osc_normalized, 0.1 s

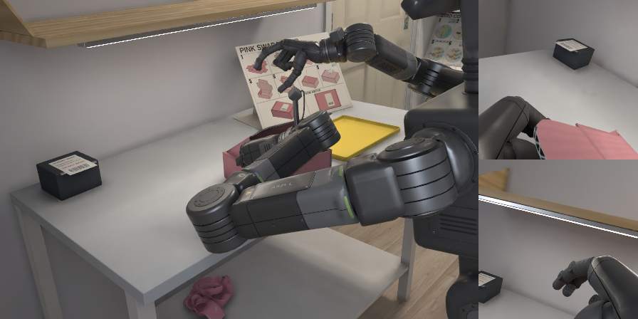R 560 -28 273, 45 53 -72, 83 5 55, 69, tips 15 4 124, 24 89 126, 7 89 125, -10 40 66, -21 39 60. L 535 82 93, 68 -37 -63, -48 -88 0, 0, tips 15 -38 124, 21 -52 125, 6 -50 124, -10 -43 56, -22 -42 51. Base. Camera -207 835 549, 66 -64 -39, -71 -70 -5

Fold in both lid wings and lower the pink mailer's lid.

[0.000, 0.000, 0.000, 0.000, 0.000, 0.000, -0.45, 0.000, 0.000, 0.000, 0.000, 0.000, 0.000, 0.000, 0.000, 0.000, 0.000, 0.000, 0.000, 0.000, 0.000, 0.000, 0.000, 0.000, 0.000, 0.000, 0.000, 0.000, 1.00, 0.000, 0.000, 0.000, 0.000, 0.000, 0.000, 0.000, 0.000, 0.000, 0.000, 0.000, 0.000, 0.000, 0.000, 0.000, 0.000, 0.000, 0.000]
